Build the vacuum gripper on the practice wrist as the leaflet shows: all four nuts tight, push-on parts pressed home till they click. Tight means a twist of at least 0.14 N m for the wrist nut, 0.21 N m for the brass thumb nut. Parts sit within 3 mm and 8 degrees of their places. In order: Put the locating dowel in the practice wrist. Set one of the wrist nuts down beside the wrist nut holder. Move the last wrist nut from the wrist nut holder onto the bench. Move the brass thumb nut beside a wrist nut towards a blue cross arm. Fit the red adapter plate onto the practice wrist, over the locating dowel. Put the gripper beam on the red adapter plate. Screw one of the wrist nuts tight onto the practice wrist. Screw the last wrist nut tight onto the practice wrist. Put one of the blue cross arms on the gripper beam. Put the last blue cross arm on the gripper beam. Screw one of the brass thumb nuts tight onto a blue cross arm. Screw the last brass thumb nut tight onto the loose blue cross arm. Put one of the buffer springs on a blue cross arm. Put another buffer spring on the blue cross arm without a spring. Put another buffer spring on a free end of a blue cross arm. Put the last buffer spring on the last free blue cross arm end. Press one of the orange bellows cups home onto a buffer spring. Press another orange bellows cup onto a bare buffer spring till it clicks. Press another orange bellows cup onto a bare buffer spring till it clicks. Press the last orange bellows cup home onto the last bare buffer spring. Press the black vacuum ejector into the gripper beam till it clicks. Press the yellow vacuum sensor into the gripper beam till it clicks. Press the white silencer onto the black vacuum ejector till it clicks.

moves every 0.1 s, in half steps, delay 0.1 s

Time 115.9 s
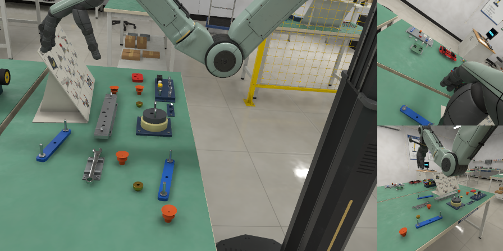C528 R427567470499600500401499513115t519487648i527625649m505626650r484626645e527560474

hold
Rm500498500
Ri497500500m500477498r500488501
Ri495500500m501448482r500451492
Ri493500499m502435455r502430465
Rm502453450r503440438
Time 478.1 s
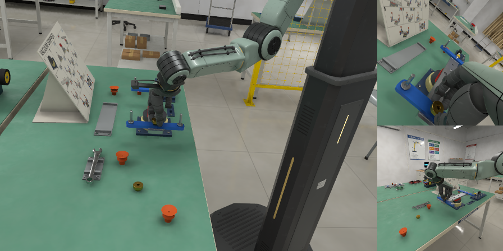C528 R485624494500600505485495599013t511540647i533573650m507570648r487551568e560557516

R496496500500516500500
R495496499498506501500t522539481i494475489m500488494
hold
Ri495473488m500491495
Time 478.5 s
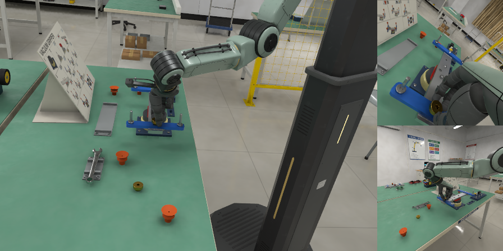C528 R486624495500600505496495600012t513540647i531575650m507567647r487551568e558555514

Rt516530489i497479492m500494497
Rt506511497i500492498m500498499
Rt499500500i502499500m500502501
Rt499499500i501500500m500503501
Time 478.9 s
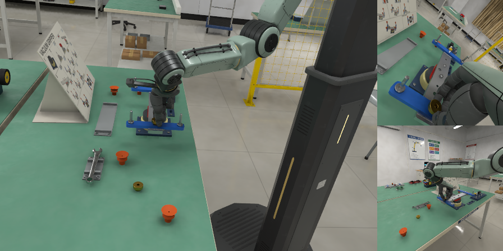C528 R486624495500600505496495600012t515540647i528577650m507564646r487551568e558555514

Rt500499500i501500500m500503501
Ri501500500m500503501
Rt501498499i501502499m500504500
Rt503493500i501506499m501511501r500499503
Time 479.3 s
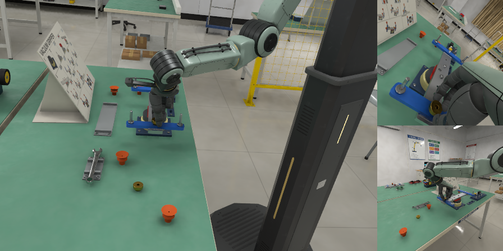C528 R486624495500600505497495600017t513537647i530578651m506568647r487551568e557555514

Rt505489501i501510499m501518502r500498507
Rt506489501i500508500m502520502r500497508
Rt503494501i500503500m501511502r500498508
Rm501502501
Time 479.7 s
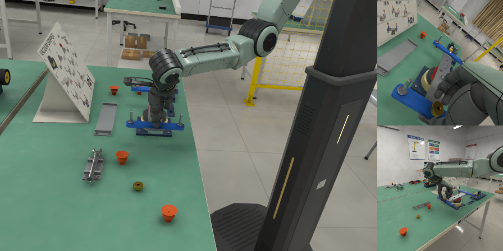C528 R485624494500600504496496600040t518527648i531587650m507585649r487549574e557555514

R501498502m500497500r500500503
R500488500t501501500m500497500
R500478500r500500501
R500476500
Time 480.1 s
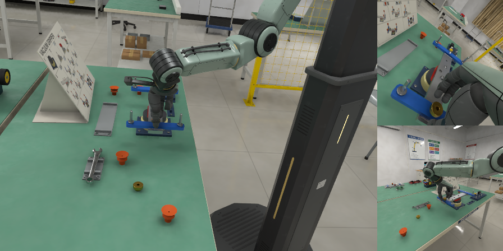C528 R485623494500600504496496600043t519525648i531587650m508587650r487548579e557555514

R500480500
R500488500
R500496500
hold
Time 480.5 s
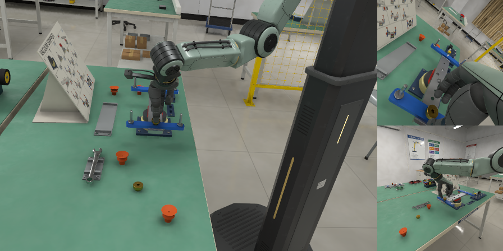C528 R485619494500600504496496600042t520525648i531587650m508587650r487548579e558555514

hold
R499488494500482500500
R497476483500462500500
R494482471500452500500
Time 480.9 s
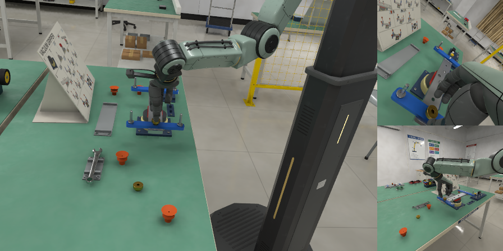C528 R484617493500600504486496599042t520525648i531587650m508587650r487548579e559556515

R492494463500448500500
R490502457500446500500
R488508456498446501500
R489510458498446501500
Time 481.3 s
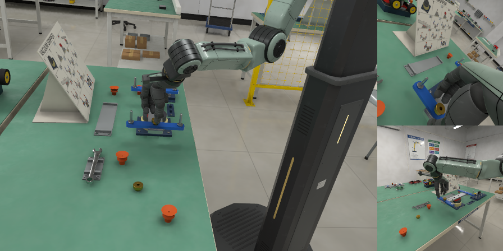C528 R482615485499600504448496586042t520525648i531587650m508587650r487548579e565559516

R491514458498446501500
R490514457498446501500
R489516458498446501500
R489516458497444502500
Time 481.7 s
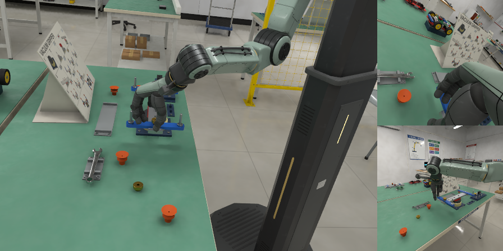C528 R480619474497600503415496553042t520525648i531587650m508586650r487548579e571562519

R490518460497444502500
R490516460498446501500
R490516460498446501500
R490518460497446499500
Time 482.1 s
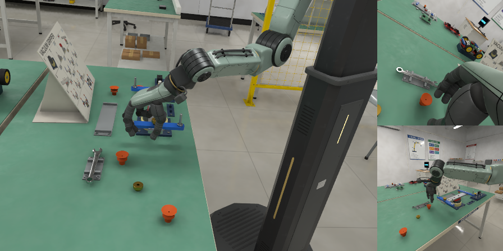C528 R478622466496600502402496518042t520525648i531587650m508586650r487548579e573564522

R490518460496446500500
R487518459496444500500
R488520461497444499500
R489520462497446499500
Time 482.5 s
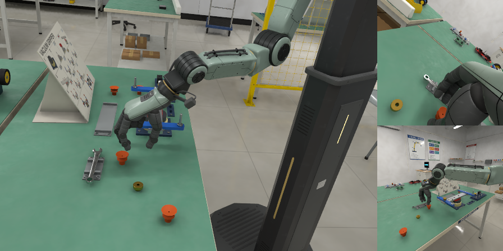C528 R475626456496600500403497476042t520526648i531587650m508586650r487548579e572564523

R491524466496448500500
R492522475497458502500
R496520486498468501500
R499510494497482499500
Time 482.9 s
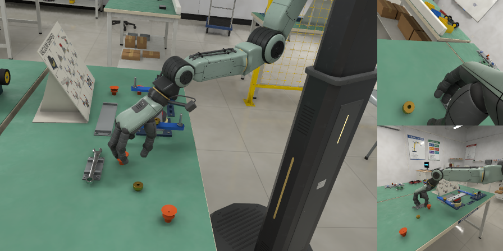C528 R474631449496600499418496443042t520526648i531587650m508586650r487548579e567562522

R499502498
hold
hold
B499500500
B494500500
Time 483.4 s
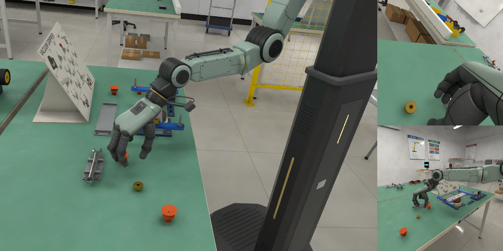C528 R474632449496600498421496439042t520526648i531587650m508586650r487548579e565561522

B487500500
B485500499
hold
hold
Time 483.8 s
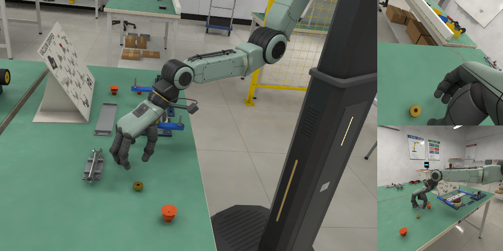C528 R477632445496600498421496439042t520526648i531587650m508586650r487548579e568561518

hold
R495514508
R499528503
R502530499
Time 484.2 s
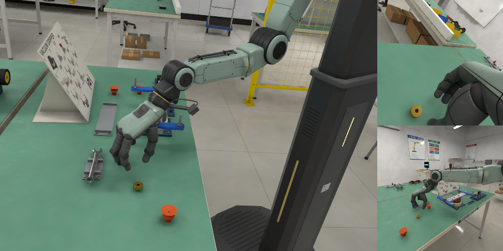C528 R476633446497600497421496439042t520526648i531587650m508586650r487548579e568561518

R500522500500500500500
R498512504
hold
hold
